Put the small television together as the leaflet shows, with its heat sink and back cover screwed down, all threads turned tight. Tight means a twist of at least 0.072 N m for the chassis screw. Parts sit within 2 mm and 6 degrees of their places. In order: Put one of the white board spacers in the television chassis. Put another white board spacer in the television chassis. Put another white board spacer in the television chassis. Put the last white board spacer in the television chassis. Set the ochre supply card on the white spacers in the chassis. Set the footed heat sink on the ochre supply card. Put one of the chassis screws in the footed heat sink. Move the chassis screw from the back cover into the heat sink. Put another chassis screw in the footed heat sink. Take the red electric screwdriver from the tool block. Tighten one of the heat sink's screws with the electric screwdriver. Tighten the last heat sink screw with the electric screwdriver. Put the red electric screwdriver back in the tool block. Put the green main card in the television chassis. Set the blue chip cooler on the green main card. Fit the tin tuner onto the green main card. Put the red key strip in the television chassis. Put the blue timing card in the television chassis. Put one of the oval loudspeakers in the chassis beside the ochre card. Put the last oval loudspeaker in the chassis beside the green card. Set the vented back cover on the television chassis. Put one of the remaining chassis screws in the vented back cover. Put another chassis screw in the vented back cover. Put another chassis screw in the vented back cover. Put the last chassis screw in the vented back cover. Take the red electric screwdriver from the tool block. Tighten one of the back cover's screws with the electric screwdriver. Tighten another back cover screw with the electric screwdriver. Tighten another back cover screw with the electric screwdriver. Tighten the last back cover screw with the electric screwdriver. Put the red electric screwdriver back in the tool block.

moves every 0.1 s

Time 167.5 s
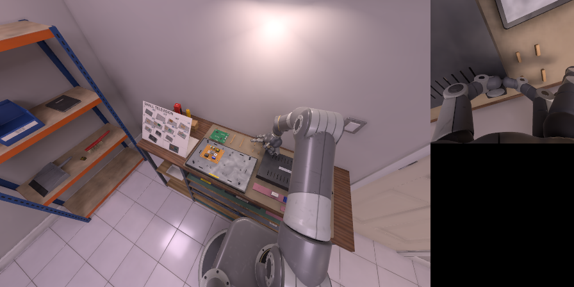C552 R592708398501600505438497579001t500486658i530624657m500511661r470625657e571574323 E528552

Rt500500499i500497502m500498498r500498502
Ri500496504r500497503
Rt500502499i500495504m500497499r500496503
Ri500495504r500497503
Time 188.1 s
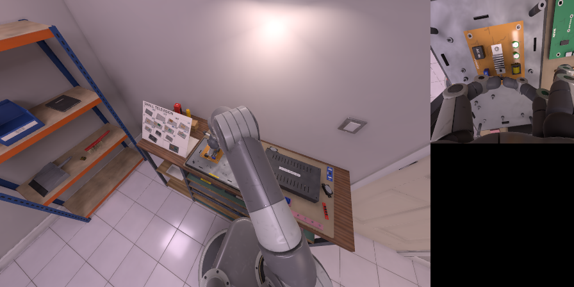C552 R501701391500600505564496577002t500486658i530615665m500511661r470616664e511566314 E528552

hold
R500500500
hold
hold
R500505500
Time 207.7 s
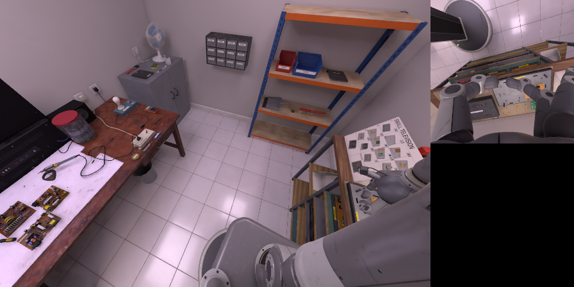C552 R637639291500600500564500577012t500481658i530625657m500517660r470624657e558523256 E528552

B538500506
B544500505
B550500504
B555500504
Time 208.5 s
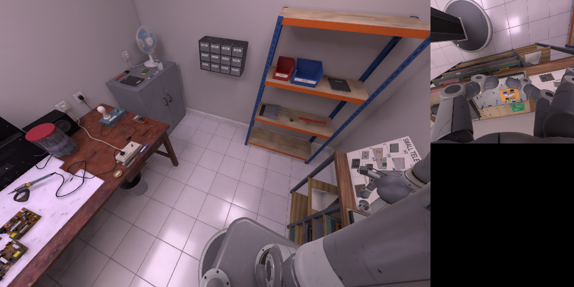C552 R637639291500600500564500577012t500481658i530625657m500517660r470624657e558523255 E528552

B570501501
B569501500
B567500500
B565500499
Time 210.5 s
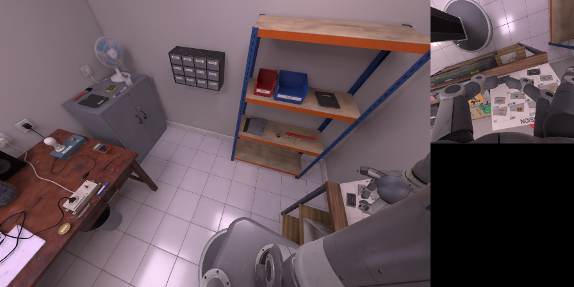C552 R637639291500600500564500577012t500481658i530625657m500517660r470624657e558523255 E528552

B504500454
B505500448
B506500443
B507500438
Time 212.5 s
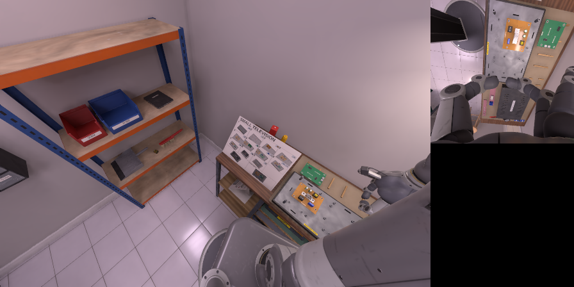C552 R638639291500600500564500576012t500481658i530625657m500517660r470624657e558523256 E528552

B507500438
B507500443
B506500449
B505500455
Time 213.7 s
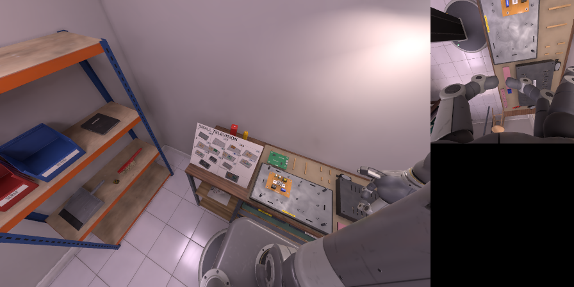C552 R637639291500600500564500577012t500481658i530625657m500517660r470624657e558523256 E528552

hold
hold
Rt500498502i500499501m500502503r500499501
Rt500486512i500492507m500516513r500492507
Rt500461521i500485511m500542521r500480514
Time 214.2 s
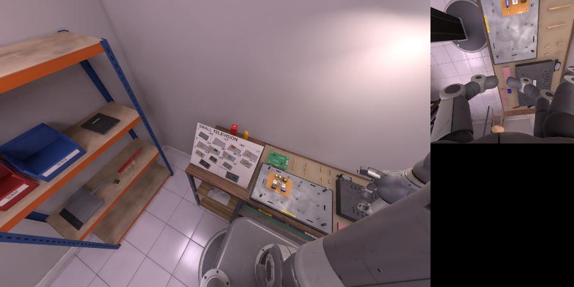C552 R637639291500600500564500577018t500479661i530623658m500520664r470623658e558523256 E528552

Rt500442519i500477516m500555517r500478515
Rt500439507i500473515m500552507r500474514
Rm500532499r500482509
Rt500477495
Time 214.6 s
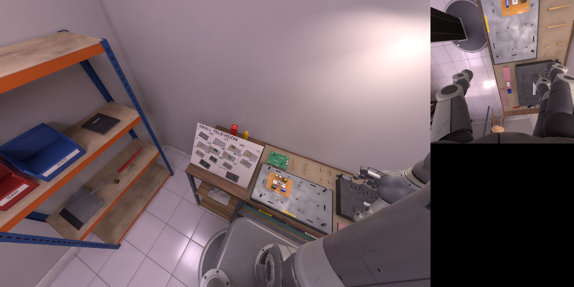C552 R637639291500600500564500577140t500417679i530595676m500580681r470595676e558523256 E528552

Ri500495502m500509498
Rm500508498
R497499504t500505499i500491500m500496498r500492500
R489496512t500511500i500487500m500490499r500488500
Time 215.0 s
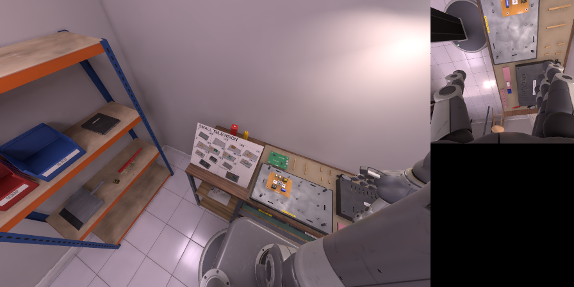C552 R637639292500600500564500577152t500410676i530589678m500588679r470589678e558523255 E528552

R481493522500499500500t500512500i500488500r500489500
R474491531500498499500t500510500i500489500m500489500r500490500
R470490538500497499500t500507500i500488500m500488500r500489500
R467491543499497500500t500506500i500488500m500488500r500489500
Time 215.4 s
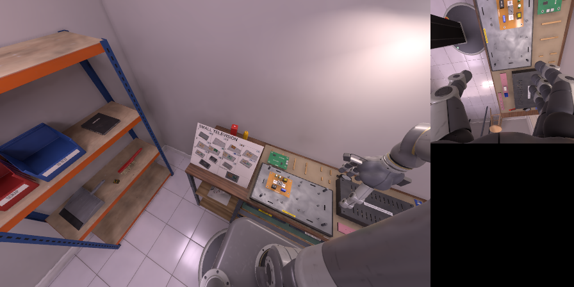C552 R628636303501600500562499578129t500422677i530575678m500575678r470576679e555522252 E528552

R466492548499496500500t500506500i500489500m500489500r500489500
R466494550500496499500t500507499i500488500m500489500r500489500
R468494550500496499500t500507499i500488500m500488500r500489500
R470496551500496500500t500508499i500488500m500488500r500489500
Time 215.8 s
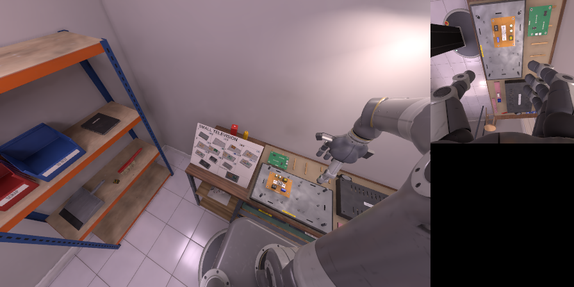C552 R612632327503600498557500582105t500430676i530559678m500559678r470561678e553523258 E528552

R472498553501496500500t500509500i500488500m500488500r500489500
R472500553500496499500t500510500i500488500m500488500r500489500
R471500552500495499500t500510500i500490500m500490500r500489500
R470500551501495499500t500511500i500495500m500495500r500495500e488511533
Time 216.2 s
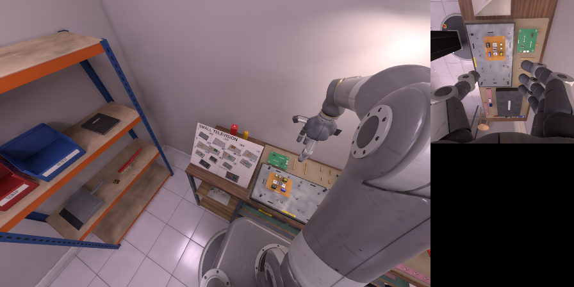C552 R599631350504600498552500586082t500440676i530545678m500545678r470548678e549527272 E528552

R468500550501495499500t500511500i500496500m500497500r500495500
R464500547501495499500t500510500i500498500r500496500
R461500543501495499500t500501500i500499500m500499500r500499500
R457500539500496499500t500506499i500495499m500495499r500495499
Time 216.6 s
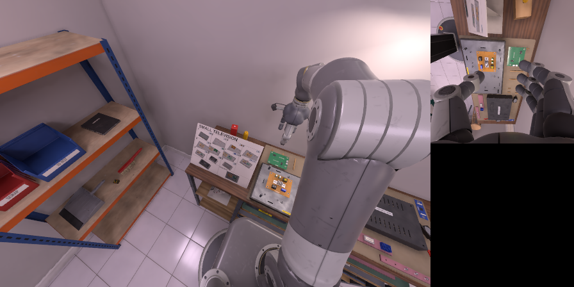C552 R584632371506600498545499589069t500450676i530542678m500542678r470543679e544532285 E528552

R453500536500496499500t500502500i500499500m500499500r500498500
R450502533501496499500t500505500
R450506532501495499500t500501500m500501500
R452511532501495499500t500511499i500496499m500495499r500495499
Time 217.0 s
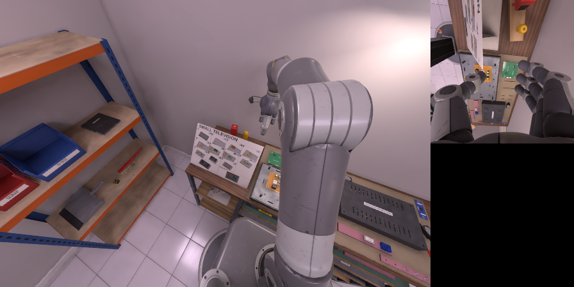C552 R562633387508600498539498592065t500453676i530541678m500541678r470541678e537538295 E528552

R455517534500496499500t500502500i500501500m500501500r500500499
R459522536500497499500t500502500r500501500e480528529
R463525535501496499500e482531529
R468526532e487531527
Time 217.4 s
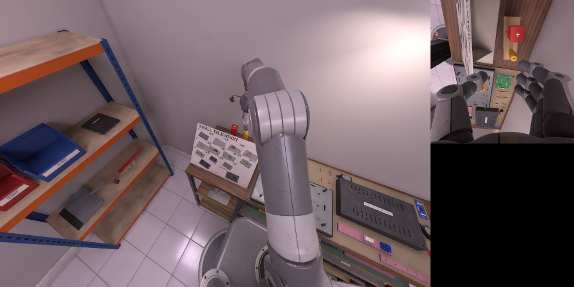C552 R544642402510599498533498594061t500457676i530541678m500541678r470541678e529551307 E528552

R474525528501498500500e490530524
R479523525501498500500
R483520521501498500500
R487515516501498500500
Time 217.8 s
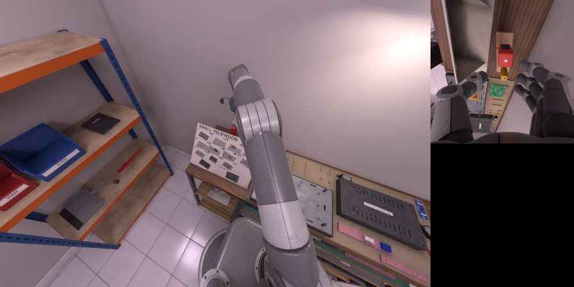C552 R533652414511599499531498595062t500456676i530541678m500542678r470541678e525564318 E528552

R491510511
R496505505
hold
hold
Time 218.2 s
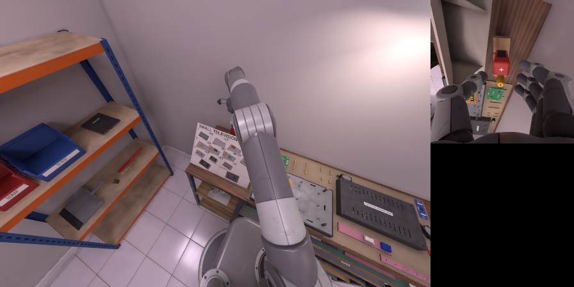C552 R531655417511599499530498595062t500456676i530541678m500542678r470541678e524568320 E528552

hold
hold
hold
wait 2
R500508500
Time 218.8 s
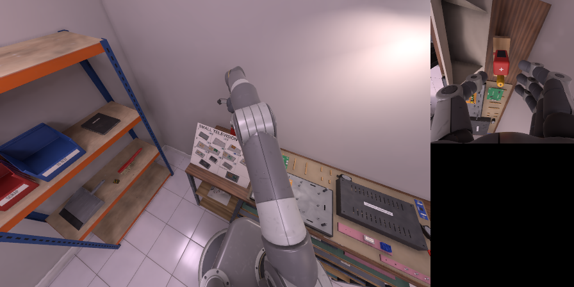C552 R531655417511599500530497595062t500456676i530541678m500542678r470541678e524568320 E528552

R500517500
R500526500
R500529500
R500529500
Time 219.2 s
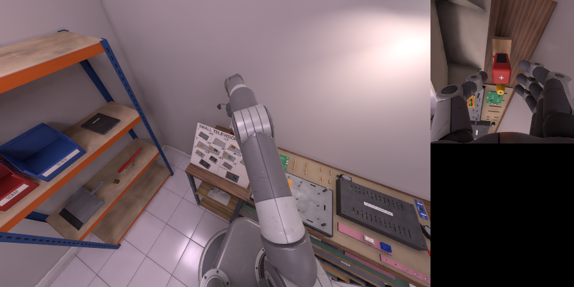C552 R531665417511599499530497595062t500456676i530541678m500542678r470541678e524571322 E528552

R501526500
R500521500
R500515499
R500507499
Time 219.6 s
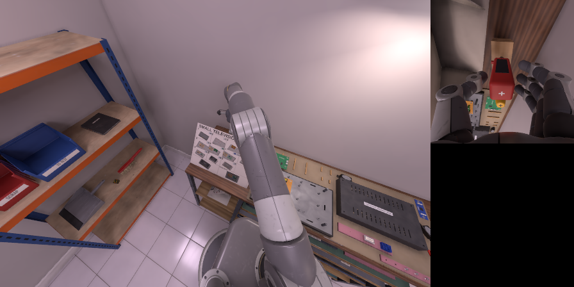C552 R531674417511599499530497595062t500456676i530541678m500542678r470541678e523574323 E528552

hold
R500500500
hold
Rt500504500i500496500m500496500r500496500
Rt500505500i500495500m500495500r500495500
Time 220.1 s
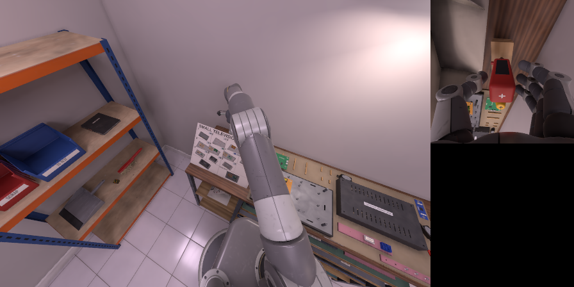C552 R531675417511599500530497595059t500457676i530540678m500540678r470540678e523574323 E528552

Ri500495500m500495500r500495500
Rt500505500i500495500m500495500r500495500
Rt500505500i500495500m500495500r500495500
Rt500505500i500495500m500495500r500494500
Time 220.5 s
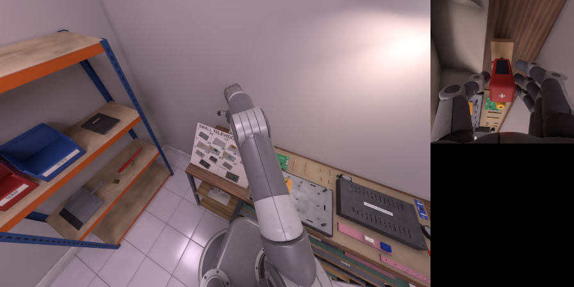C552 R531675417511599500530497595050t500462676i530535678m500535678r470535678e523574324 E528552

Rt500505500i500495500m500495500r500494500
Rt500505500i500495500m500495500r500495500
Rt500505500i500495500m500495500r500495500
Rt500505500i500495500m500495500r500495500
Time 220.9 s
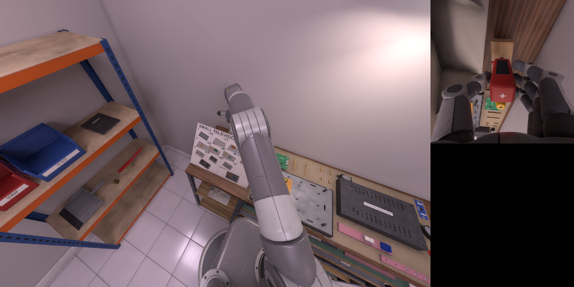C552 R531675417511599500530497595039t500467676i530528678m500530678r470528678e523574323 E528552

Rt500499500i500495500m500500499r500495500
Rt500499500i500495500r500495500
Ri500495500r500495500
Ri500495500r500495500
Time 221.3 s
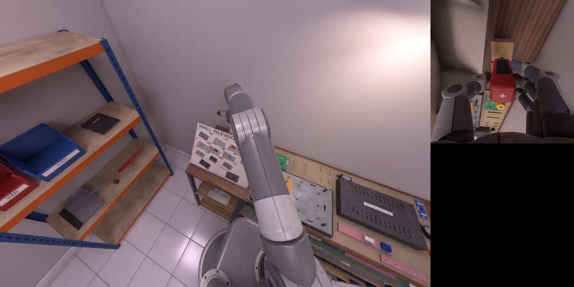C552 R531675417511599500530497595041t500467676i530523678m500531678r470522678e523574323 E528552

Ri500495500m500501501r500495500
Ri500495500r500494500
Ri500495500r500494500
Ri500494500r500494500
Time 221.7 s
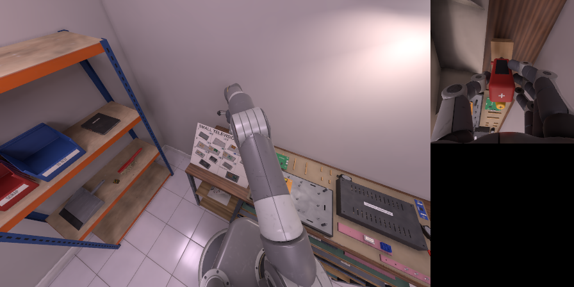C552 R531675417511599500530497595043t500466676i530519679m500532679r470518679e523574323 E528552

Ri500494500r500493500
Ri500493499r500493499
Ri500492499r500493499
Ri500492499r500493499
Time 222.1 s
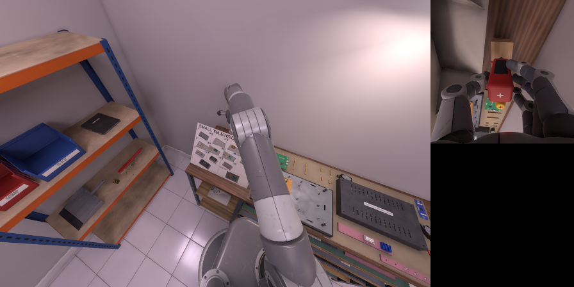C552 R531675417511599500530497595044t500465676i530516679m500532679r470512679e523574323 E528552

Ri500492499
Ri500491498
Rt500507498i500494497m500496499r500496498
Rt500519495i500489495m500490498r500491496
Rt500529490i500484493m500485496r500485493
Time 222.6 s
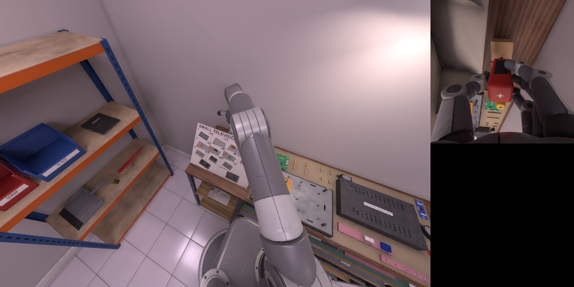C552 R531675417511599500530497595039t500466676i530512678m500529678r470509678e523574323 E528552

Rt500523492i500488495m500489497r500488495
Rt500520493i500491497m500487496
Ri500497499m500484496
Ri500499500
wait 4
R501498500
hold
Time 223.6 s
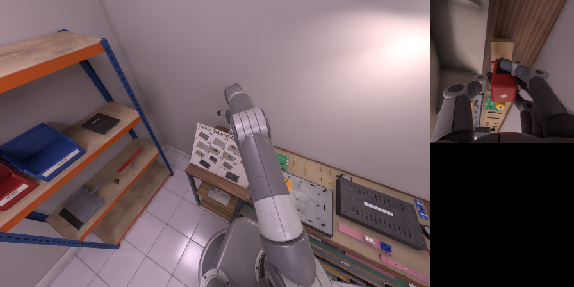C552 R531675417511599499530497595036t500471675i530504676m500530678r470505677e523574323 E528552

hold
hold
R501489499
R501478499
R500467500
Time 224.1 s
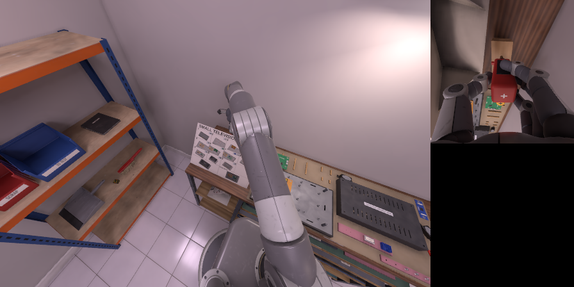C552 R531671417511599500530497595036t500471675i530504676m500530678r470505677e524572322 E528552

R501459498t500520493i500499500m500482495
R505451493t500523491i500497499m500481494r500490496
R511447486t500526490i500496499m500479493r500488495
R517446479t500527489i500495498m500478493
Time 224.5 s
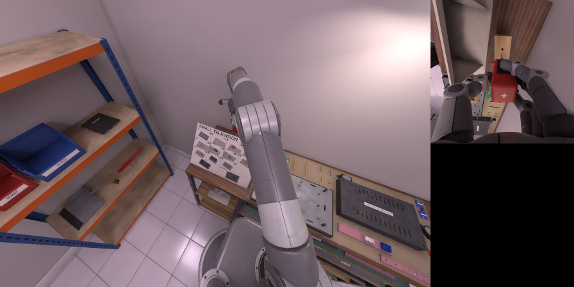C552 R533651414511599500530497595036t500471675i530504676m500530678r470504677e526562317 E528552

R522449474499500501500i500495498r500488495
R530454472t500527489
R537461472e512471475
R546474473
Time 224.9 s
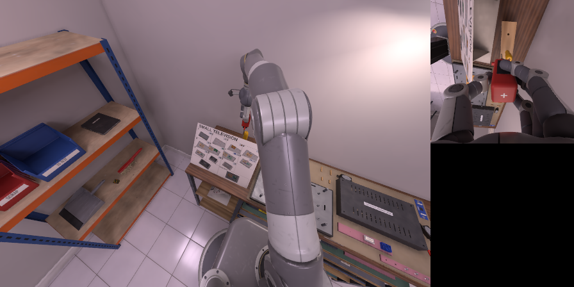C552 R546631402510600500529497596035t500471675i530503676m500530678r470504676e531547305 E528552

R551488473499500500500
R549496465
R541498455m500477492r500490496
R531498447500500501500
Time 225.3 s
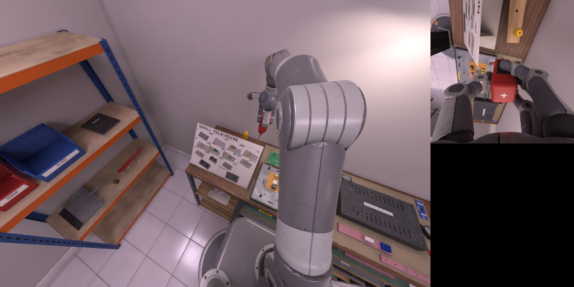C552 R566628386509600500529497596035t500471675i530503676m500530678r470504676e538537292 E528552

R526500445
R525507445
R524515447
R523525452499500500500i500497499
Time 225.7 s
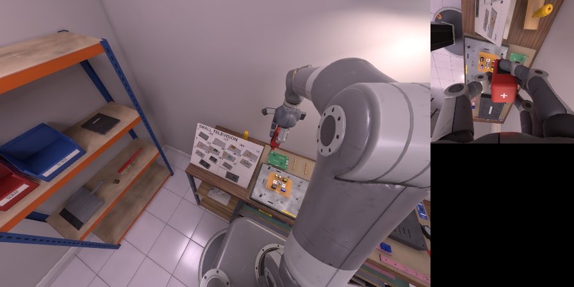C552 R577632363508600501529497596035t500471675i530503676m500530678r470504676e544527274 E528552

R523532458
R521536466499500501500
R518536473
R515532479
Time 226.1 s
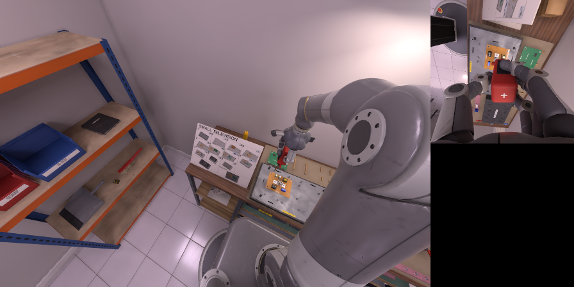C552 R586648347507600500529498596035t500471675i530504676m500530678r470504676e547526270 E528552

R512528484
R509522488
R507516491
R503508495e497502505
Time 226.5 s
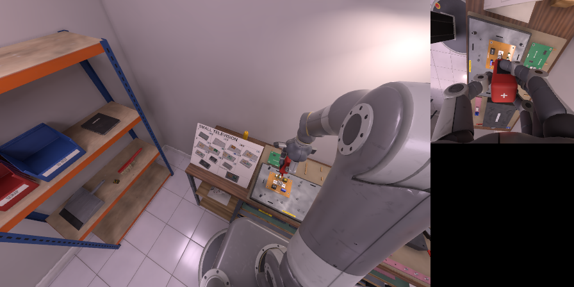C552 R591658341507600500529498596035t500471675i530504676m500530678r470504676e548527274 E528552

Re496502503
hold
hold
hold
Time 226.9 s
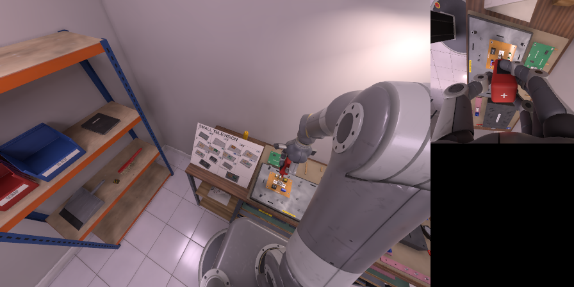C552 R591659340507600500529498596035t500471675i530504676m500530678r470504676e547528275 E528552

R500499500
hold
Ri500498500m500476492r500491497
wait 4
R500500500
hold
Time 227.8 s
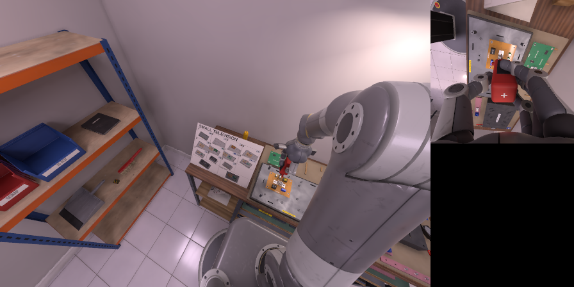C552 R591659341507600500529498596035t500471675i530504677m500530678r470504677e547528275 E528552

hold
hold
R499503500
R499507500
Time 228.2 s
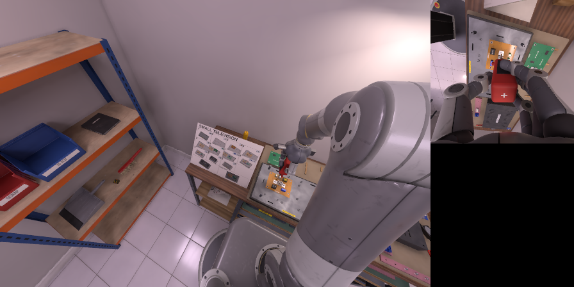C552 R590661341507600500529498596035t500471675i530504677m500530678r470504677e547528275 E528552

R499507500m500475491
R500505500
R500504499
R500503499
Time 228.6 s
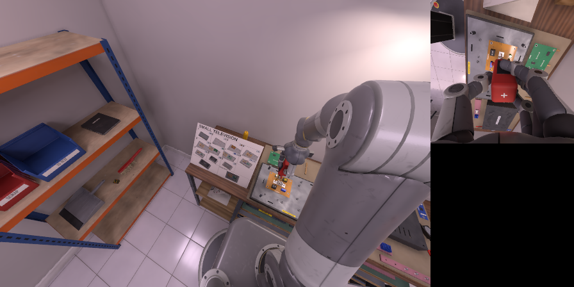C552 R590663341507600500529498596035t500471675i530504677m500530678r470504677e547529277 E528552

R500502500
hold
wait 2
R500501499
R500502499
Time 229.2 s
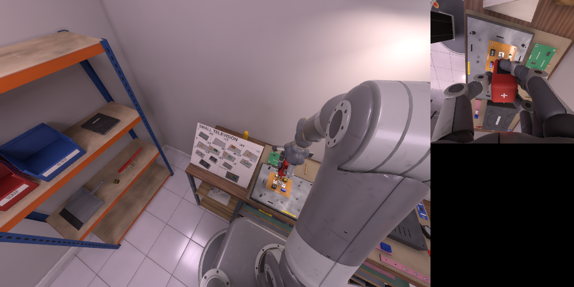C552 R590664341507600500529498596035t500471675i530504677m500530678r470504677e547529278 E528552

R500503500
hold
hold
R500503499
